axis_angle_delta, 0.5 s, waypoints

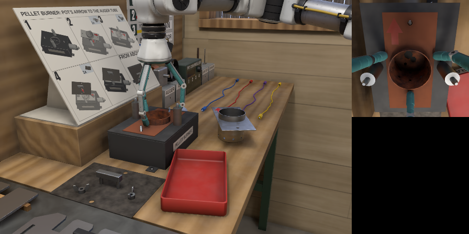R 612 -39 951, 0 0 -100, -91 42 0, 91, tips 0 -52 200, 45 26 200, -45 26 200. Base. Camera 168 625 1236, 47 -81 -34, -87 -50 0

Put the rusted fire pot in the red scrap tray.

position: 0.0 0.0 -0.1; rotation: 0.53 -0.85 -0.08 0.1; gripper: 5.7; thumb: 0.0 1.8 -0.2; index: -1.9 -1.1 -0.2; middle: 1.9 -1.0 -0.2
